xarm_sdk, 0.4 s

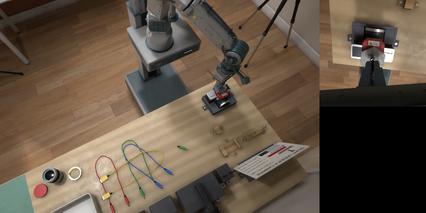R 507 88 993, 0 1 -100, 21 -98 -1, 4. Base. Camera 820 -374 1841, -37 17 -91, 46 89 -2
arm.set_servo_cartesian([507.2, 87.9, 992.8, -179.4, -0.1, 12.0])
arm.set_gripper_position(34)
base.move(0.0, 0.0, 0.0)

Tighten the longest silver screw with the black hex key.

arm.set_servo_cartesian([507.3, 88.0, 992.7, -179.1, -0.4, 6.9])
arm.set_gripper_position(4)
base.move(0.1, 0.0, 0.0)
